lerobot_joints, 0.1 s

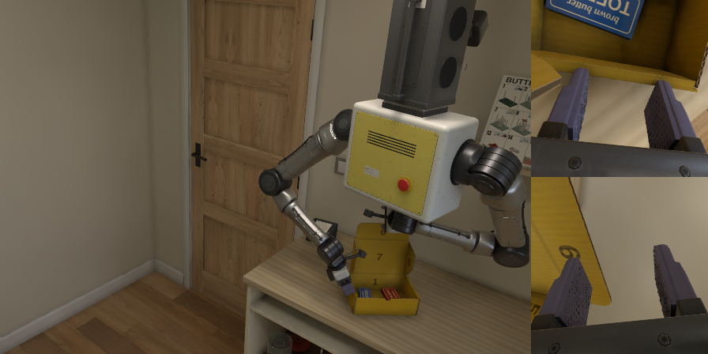R joints 40 8 -115 127 -32 -79 -15, 193 142 342, 57 73 -38, 23 30 92, 56. L joints -21 47 -71 111 -35 -43 60, 56 172 81, 37 -29 -88, -62 -79 0, 52. Torso joints 761. Base. Camera -1137 -660 1076, 62 69 -38, 76 -65 6
{"right_j1.pos": 40.2, "right_j2.pos": 7.9, "right_j3.pos": -115.4, "right_j4.pos": 126.7, "right_j5.pos": -31.9, "right_j6.pos": -78.9, "right_j7.pos": -14.8, "right_grip.pos": 60, "left_j1.pos": -21.1, "left_j2.pos": 47.1, "left_j3.pos": -70.5, "left_j4.pos": 111.2, "left_j5.pos": -35.4, "left_j6.pos": -42.8, "left_j7.pos": 60.0, "left_grip.pos": 55, "t1.pos": 761.1, "forward.pos": 0.0, "left.pos": 0.0, "turn_left.pos": 0.0}

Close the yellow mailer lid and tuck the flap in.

{"right_j1.pos": 41.0, "right_j2.pos": 3.3, "right_j3.pos": -112.7, "right_j4.pos": 120.5, "right_j5.pos": -30.3, "right_j6.pos": -76.1, "right_j7.pos": -14.0, "right_grip.pos": 60, "left_j1.pos": -20.4, "left_j2.pos": 46.4, "left_j3.pos": -71.0, "left_j4.pos": 110.1, "left_j5.pos": -33.5, "left_j6.pos": -43.6, "left_j7.pos": 58.9, "left_grip.pos": 55, "t1.pos": 759.6, "forward.pos": -0.1, "left.pos": 0.1, "turn_left.pos": 0.0}
